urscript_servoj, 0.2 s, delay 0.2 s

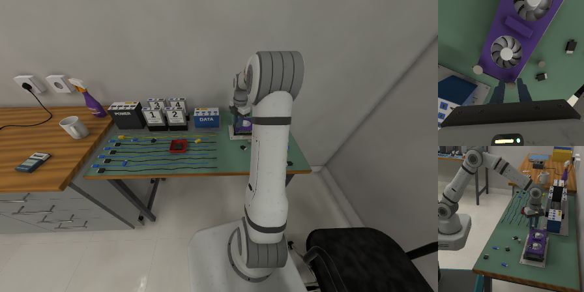R joints 13 27 93 0 60 -123, 602 -124 94, 0 0 -100, -94 -35 0, 26. Torso joints 408. Camera 1 131 590, 67 -17 -72, -24 -97 0
servoj([0.2253, 0.4707, 1.6179, -0.0003, 1.0516, -2.1493])
rq_move(194)
set_torso([0.408])

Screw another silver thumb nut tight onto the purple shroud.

servoj([0.2249, 0.4660, 1.6251, 0.0001, 1.0413, -2.1817])
